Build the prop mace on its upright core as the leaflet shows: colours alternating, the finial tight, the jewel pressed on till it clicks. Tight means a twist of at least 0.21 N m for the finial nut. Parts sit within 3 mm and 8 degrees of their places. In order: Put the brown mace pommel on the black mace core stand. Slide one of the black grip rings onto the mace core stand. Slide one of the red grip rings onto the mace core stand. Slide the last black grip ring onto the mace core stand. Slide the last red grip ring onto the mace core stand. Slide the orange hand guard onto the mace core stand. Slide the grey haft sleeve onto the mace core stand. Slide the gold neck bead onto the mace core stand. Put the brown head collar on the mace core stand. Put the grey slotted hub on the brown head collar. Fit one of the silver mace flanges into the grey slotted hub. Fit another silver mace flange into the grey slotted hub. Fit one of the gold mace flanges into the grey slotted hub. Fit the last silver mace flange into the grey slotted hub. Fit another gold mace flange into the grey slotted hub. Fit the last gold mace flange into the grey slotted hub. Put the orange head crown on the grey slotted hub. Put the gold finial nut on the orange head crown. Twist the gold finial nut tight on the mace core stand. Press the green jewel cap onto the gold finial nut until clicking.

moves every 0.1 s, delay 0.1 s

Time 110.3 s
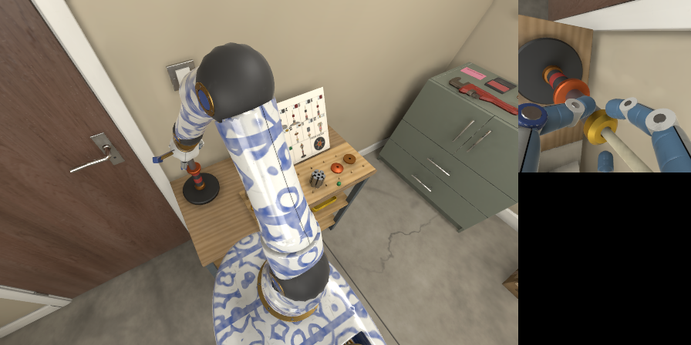C554 R432656379463584539492455589047t500482645i509505646m443534648e493543314 E471554

Rt500502501m494503500
Rm495502500
Rm495502499
Rm495503499
hold
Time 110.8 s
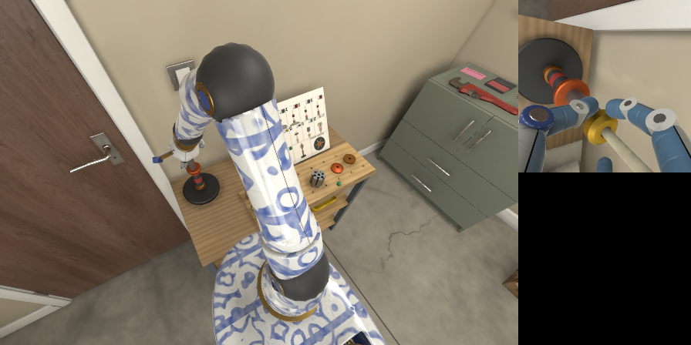C554 R432656379463584539492455589051t500485647i509505646m435538648e493543314 E471554

hold
R502497494m499500500
R506493487
R517487478
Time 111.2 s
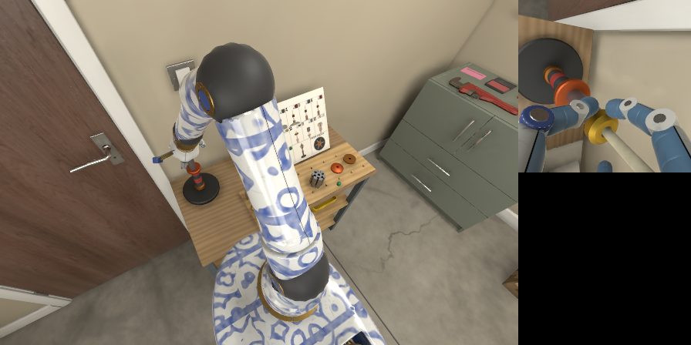C554 R432655378463584539492455589054t500485647i509505646m431540647e493543313 E471554

R529485473499499499500
R539495481497496497500
R545507494494493495500e536497509
R549516504493491494500
